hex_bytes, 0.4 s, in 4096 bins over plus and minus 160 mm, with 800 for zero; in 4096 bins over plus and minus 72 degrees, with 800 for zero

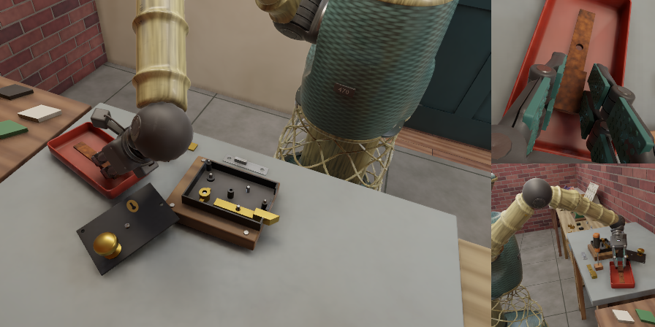R -223 502 494, -56 71 42, 61 0 80, 25. Camera 540, 6 70 71, 100 -8 0

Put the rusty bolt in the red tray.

7FF8007FF8007FC800AA4
